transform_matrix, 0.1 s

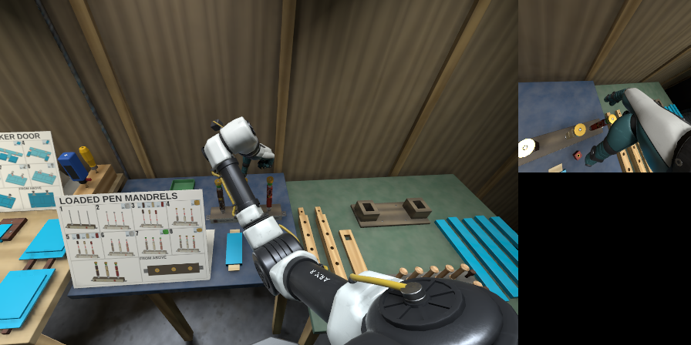R 562 -355 1047, 8 9 -99, 31 -95 -6, 96, tips 15 -12 123, 23 106 124, 6 106 125, -10 40 67, -21 39 59. Base. Head -33 41. Camera 63 -50 1557, 63 -41 -66, -55 -84 0
matrix: 0.946 0.313 0.079 0.562 0.307 -0.948 0.087 -0.355 0.102 -0.058 -0.993 1.047; gripper: 0.096; thumb: 0.015 -0.012 0.123; index: 0.023 0.106 0.124; middle: 0.006 0.106 0.125; ring: -0.010 0.040 0.067; little: -0.021 0.039 0.059
base: 0.000 0.000 0.000
head: -0.579 0.724

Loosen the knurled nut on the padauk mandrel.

matrix: 0.977 0.210 0.042 0.549 0.208 -0.977 0.047 -0.361 0.051 -0.037 -0.998 1.057; little: -0.022 0.038 0.059
head: -0.577 0.724
